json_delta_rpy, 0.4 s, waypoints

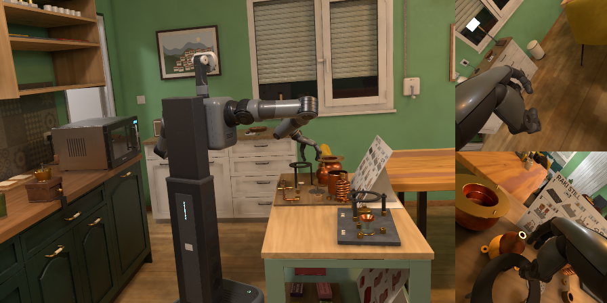R 461 -373 943, 2 -5 -100, 40 -92 5, 47, tips 17 15 123, 26 79 125, 6 79 124, -15 79 121. L 521 351 1056, 0 0 -100, -100 9 0, 17, tips 17 -23 108, 26 -69 109, 6 -44 75, -13 -40 67. Base. Camera -1621 -1286 1464, 80 56 -20, 56 -83 -8

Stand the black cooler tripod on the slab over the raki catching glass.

{"right": {"position": {"x": 0.4, "y": -0.2, "z": -26.7}, "grip": 0.50, "thumb": {"thumb_x": 0.0, "thumb_y": -0.3, "thumb_z": 0.0}, "index": {"index_x": 0.5, "index_y": 0.2, "index_z": 0.0}, "middle": {"middle_x": 0.0, "middle_y": 0.1, "middle_z": 0.0}, "ring": {"ring_x": -0.3, "ring_y": -0.6, "ring_z": 0.0}}, "left": {"position": {"x": 0.4, "y": 0.0, "z": -0.3}, "rotation": {"roll": 0.0, "pitch": 0.0, "yaw": -0.1}, "thumb": {"thumb_x": 0.1, "thumb_y": 0.7, "thumb_z": 0.0}, "index": {"index_x": 0.0, "index_y": 0.4, "index_z": -0.1}, "middle": {"middle_x": 0.0, "middle_y": 0.0, "middle_z": 0.1}, "ring": {"ring_x": -0.2, "ring_y": 0.1, "ring_z": -0.5}}}
